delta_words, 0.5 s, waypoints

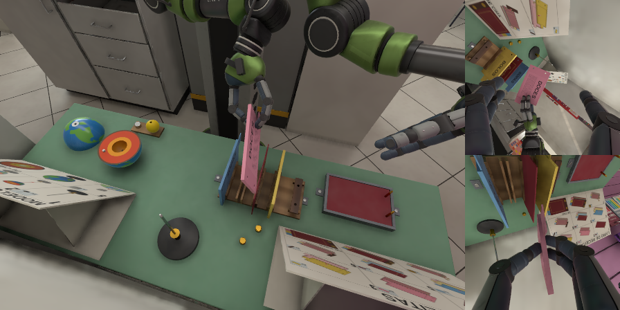R 42 407 356, 17 64 -75, 94 -34 -7, 0, tips 0 -8 144, 12 10 146, -12 10 146. L 239 298 212, -83 55 -9, -46 -77 -45, 120, tips 0 69 146, 12 -68 147, -12 -68 147. Base. Camera 653, -1 83 55, 100 1 0

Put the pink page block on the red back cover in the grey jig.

R left 10 up 48 near 28 tipaway 10 ccw 18 tipleft 4 close 1t500523487i500478489m500479489 L left 49 down 28 away 12 tipaway 2 ccw 6 tipleft 10 open 1t500501500i500500499m500500499 B500500500
